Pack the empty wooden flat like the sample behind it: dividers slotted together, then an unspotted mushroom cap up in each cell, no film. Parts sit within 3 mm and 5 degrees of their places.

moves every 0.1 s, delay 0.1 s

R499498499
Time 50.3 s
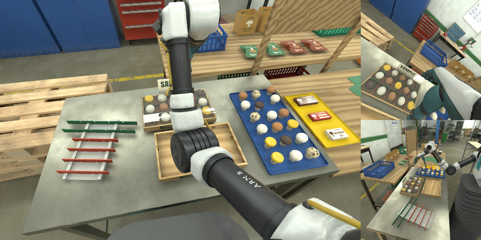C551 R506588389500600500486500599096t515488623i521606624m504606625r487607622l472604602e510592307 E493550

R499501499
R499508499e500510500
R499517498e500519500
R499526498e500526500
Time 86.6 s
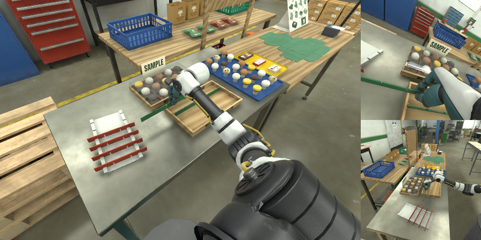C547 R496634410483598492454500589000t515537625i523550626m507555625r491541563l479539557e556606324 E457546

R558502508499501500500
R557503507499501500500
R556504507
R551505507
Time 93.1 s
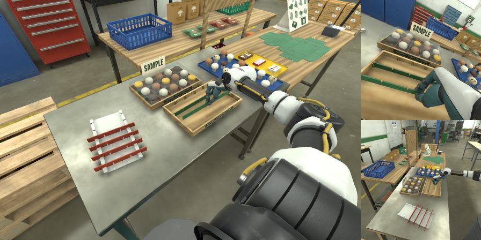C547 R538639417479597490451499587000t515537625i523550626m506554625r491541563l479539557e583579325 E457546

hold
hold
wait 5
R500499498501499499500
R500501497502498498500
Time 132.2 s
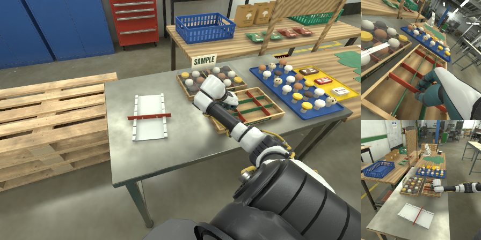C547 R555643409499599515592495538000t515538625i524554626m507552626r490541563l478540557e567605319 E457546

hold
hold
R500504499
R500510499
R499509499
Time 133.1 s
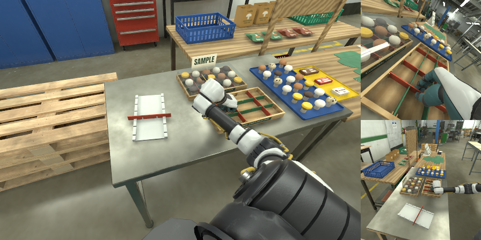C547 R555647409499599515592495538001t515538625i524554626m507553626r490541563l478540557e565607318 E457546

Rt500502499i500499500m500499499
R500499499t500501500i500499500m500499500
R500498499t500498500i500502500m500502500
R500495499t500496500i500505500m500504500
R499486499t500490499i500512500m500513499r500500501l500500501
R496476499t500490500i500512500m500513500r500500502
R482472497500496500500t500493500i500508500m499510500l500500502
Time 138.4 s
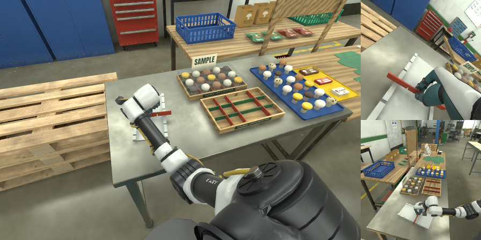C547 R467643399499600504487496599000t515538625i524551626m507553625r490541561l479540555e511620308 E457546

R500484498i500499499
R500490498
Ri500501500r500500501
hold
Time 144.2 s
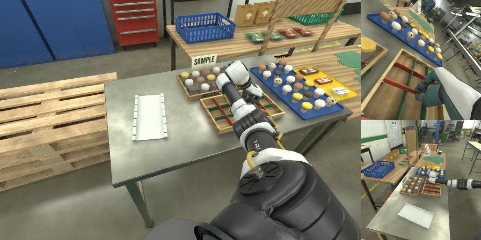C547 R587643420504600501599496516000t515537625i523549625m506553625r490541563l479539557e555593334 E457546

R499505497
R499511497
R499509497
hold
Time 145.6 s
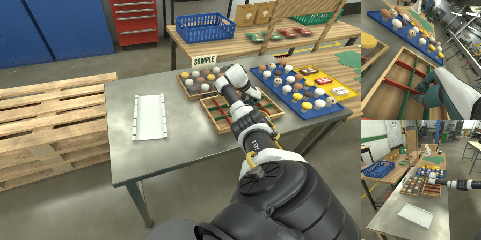C547 R587645420504600501599496516008t514532625i524553626m506558625r490541563l479539557e554594334 E457546

R500468497t500498500i500507500r500500502
R500471498t500501500m500501500
R500478498r500499501
R499487498t500501500
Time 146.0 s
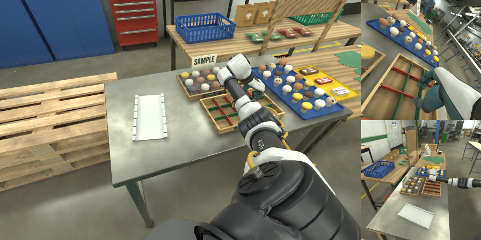C547 R587634420504600501599496516025t515526624i523566626m506567625r490541565l478539559e559592334 E457546

Rl501500501
hold
hold
Rt500499500i500502500m500499500
Rt500491502i500512502m499492494
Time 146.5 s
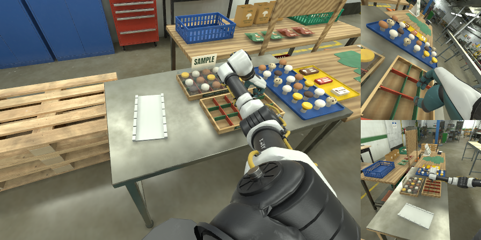C547 R587632420504600501599496516024t515527624i523566626m506566625r490540566l479539560e559591334 E457546

Rt500477502i497526502m499481478
Rt500468500i495532499m500479462
Rt500469497i495527496m500485461
Ri496515496m500495474
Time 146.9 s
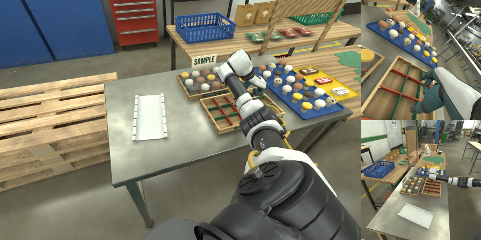C547 R587632420504600501599496516054t515502626i520595627m505545596r490540566l479539560e559591334 E457546

Ri496507497m501499489
Rm501500495
Rm501501496
hold
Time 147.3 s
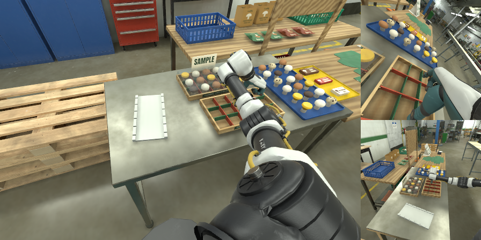C547 R587632420504600501599496516071t515488623i515606624m506543577r490540566l479539560e559591334 E457546

B499497499
Rm500500499 B498494499
B497490499
B496487498
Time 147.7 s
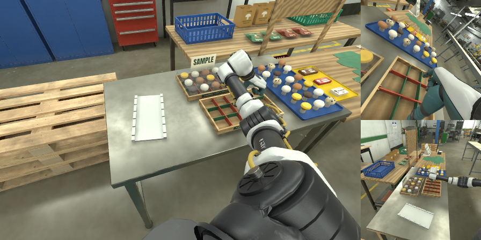C547 R588631420504600501599496516072t515488623i515606623m506544575r490540566l479539560e560591334 E457546

B494484497
B493481496
B493478496
B492475496
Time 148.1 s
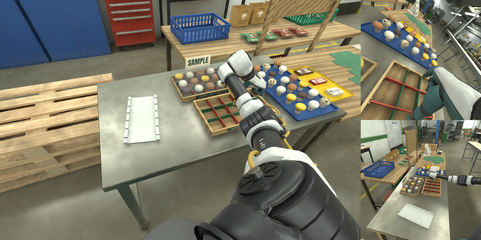C547 R587632420504600501599496516072t515488623i515606623m506544574r490540566l479539560e558591333 E457546

R500498498 B491472496
B490470495
B489467494
B488465494
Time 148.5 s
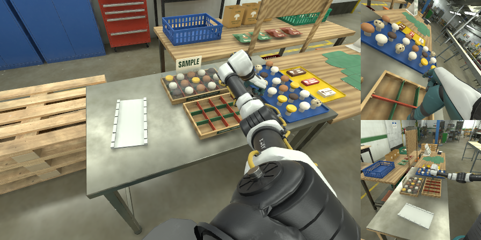C547 R587632420504600501599496516072t515488623i515606623m506544574r490540566l479539560e558591333 E457546

B487463493
B487462493
B487460493
B486459493
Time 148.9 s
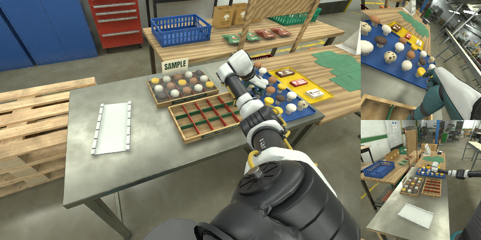C547 R587632420504600501599496516072t515488623i515606623m506544574r490540566l479539560e557591333 E457546

B486457493
B485456493
B485456492
B485456492
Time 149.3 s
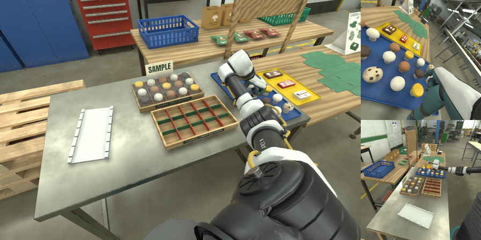C547 R587632420504600501599496516072t515488623i515606623m506544574r490540566l479539560e557591333 E457546

B486456492
B485456493
B485457493
B486458493
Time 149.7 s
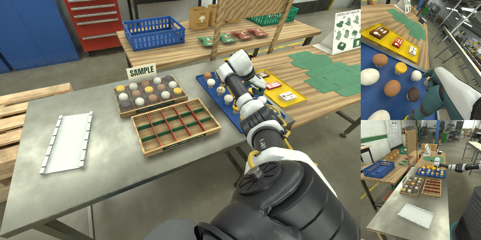C547 R587632420504600501599496516072t515488623i515606623m506544574r490540566l479539560e557591333 E457546

B486458492
B486459493
B487461493
B487462493
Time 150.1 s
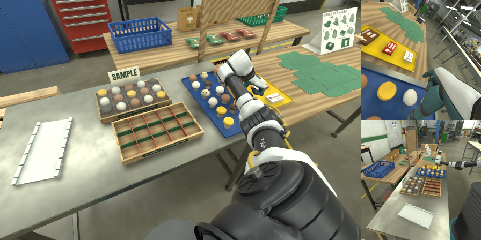C547 R587632420504600501599496516072t515488623i515606623m506544574r490540566l479539560e557591333 E457546

B488464494
B489466495
B490469495
B490471495
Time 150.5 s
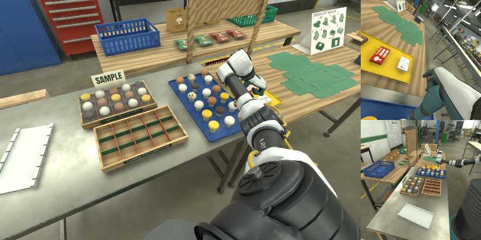C547 R587632420504600501599496516072t515488623i515606623m506544574r490540566l479539560e557591333 E457546

B491473495
B492476495
B493479496
B494482497
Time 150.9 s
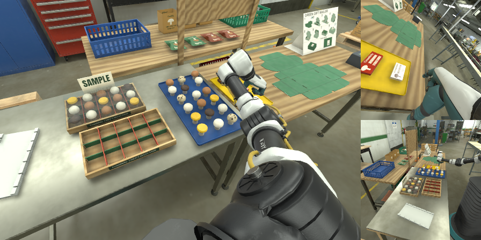C547 R587632420504600501599496516072t515488623i515606623m506544574r490540566l479539560e558591333 E457546

B495486498
B496489498
B497492499
B499495499
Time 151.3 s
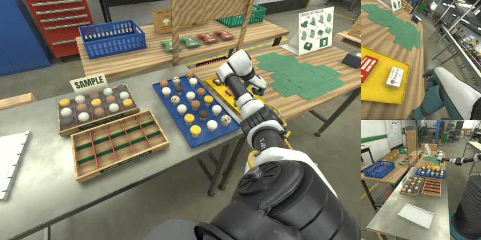C547 R587632420504600501599496516072t515488623i515606623m506544574r490540566l479539560e559591333 E457546

hold
hold
hold
hold
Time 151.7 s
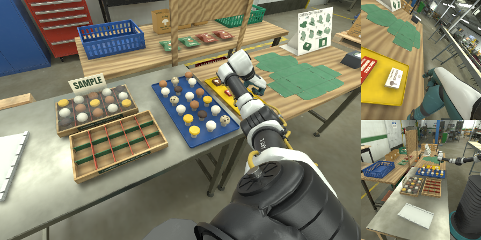C547 R587632420504600501599496516072t515488623i515606623m506544574r490540566l479539560e560591333 E457546

hold
hold
hold
hold
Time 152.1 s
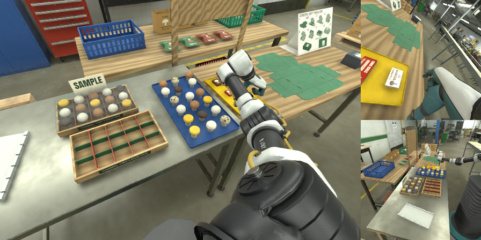C547 R587632420504600501599496516072t515488623i515606623m506544574r490540566l479539560e559591334 E457546

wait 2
R489498494t500514501i500483502
R477498490500499500500t500516501i500481502
R465499485500495500500t500515501i500483501
R459498484500491500500t500506500i500494500
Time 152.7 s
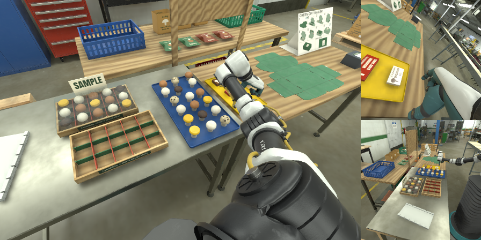C547 R583632419504600501599496516055t515498624i515593625m506544574r490540566l479539560e560592332 E457546

R458499484500486501500t500503500
R461499485499482502500t500508500i500494500m500500499r500500499l500500499
R462499485499480502500t500504500i500499500m499500500r499500500l499500500
R462498486499480501500t500504500i500495500m500500499l500500499
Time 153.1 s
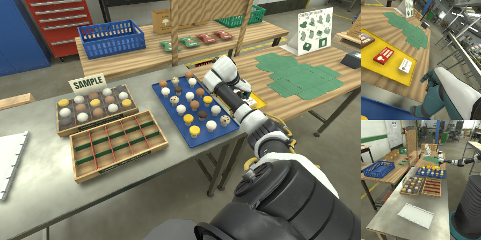C547 R567632413504600501594496534044t515506624i515586625m506544574r490540566l479539560e566597326 E457546

R462499486499481501500t500499500i500502500m500500501r500500501l500500501
R461499486499481501500
R462499486499481502500
R461499486499480502500
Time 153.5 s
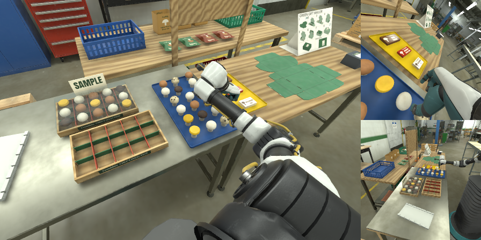C547 R551632407502600501581498558040t515509624i515584625m506544574r490540566l479539560e569600322 E457546

R462501486499481501500
R463501487500483501500
R468504489500488501500
R476505491500494501500
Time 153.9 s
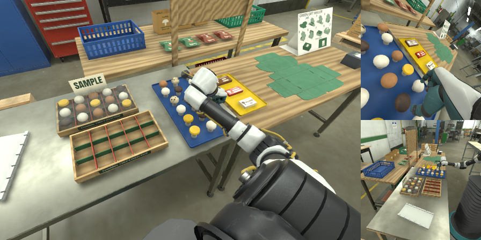C547 R535633402501600500563499578041t515508624i515585625m506544575r490540566l479539560e566606318 E457546

R486504495
R495501498500499500500
hold
hold
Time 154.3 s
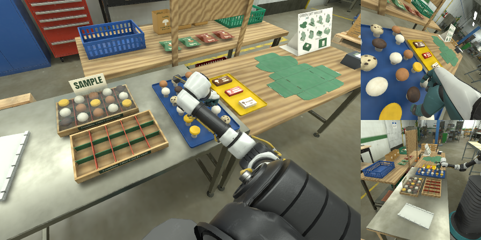C547 R529635400500600500558500581041t515508624i515585625m506544575r490540566l479539560e561611317 E457546

hold
hold
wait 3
R500499500
hold
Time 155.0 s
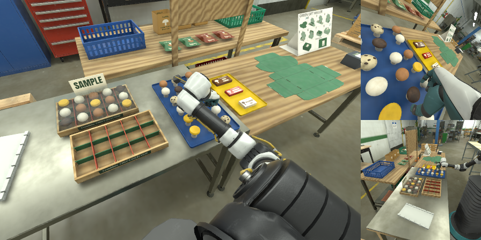C547 R529635400500600500558500582041t515508624i515585625m506544575r490540566l479539560e561610316 E457546

hold
hold
R499508500t500505500i500494500
R499517500
R499519500
